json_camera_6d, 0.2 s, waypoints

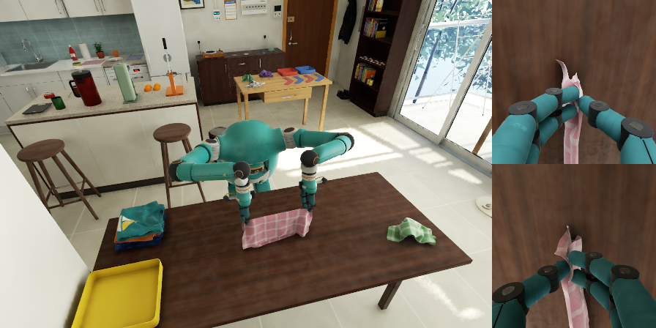R -1 236 1069, 7 90 42, -19 -40 89, 0, tips 0 -13 145, 12 2 146, -12 2 146. L 275 189 1110, 8 90 43, 19 41 -89, 0, tips 0 13 146, 12 -2 146, -12 -4 148. Base. Camera 959, -5 -82 -58
{"right": {"position": [-0.001, 0.236, 1.069], "rotation": [-0.979, 0.143, -0.144, -0.191, -0.405, 0.894], "gripper": 0.000, "thumb": [0.000, -0.013, 0.145], "index": [0.012, 0.002, 0.146], "middle": [-0.012, 0.002, 0.146]}, "left": {"position": [0.275, 0.189, 1.110], "rotation": [0.977, -0.159, 0.140, 0.194, 0.410, -0.891], "gripper": 0.000, "thumb": [0.000, 0.013, 0.146], "index": [0.012, -0.002, 0.146], "middle": [-0.012, -0.004, 0.148]}, "base": [0.000, 0.000, 0.000]}

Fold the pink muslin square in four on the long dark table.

{"right": {"position": [-0.007, 0.240, 1.110], "rotation": [-0.979, 0.145, -0.143, -0.192, -0.422, 0.886], "gripper": 0.000, "thumb": [0.000, -0.004, 0.142], "index": [0.012, -0.005, 0.143], "middle": [-0.012, -0.004, 0.143]}, "left": {"position": [0.269, 0.193, 1.151], "rotation": [0.977, -0.162, 0.138, 0.195, 0.427, -0.883], "gripper": 0.000, "thumb": [0.000, -0.001, 0.140], "index": [0.012, 0.006, 0.142], "middle": [-0.012, 0.008, 0.142]}, "base": [0.000, 0.000, 0.000]}
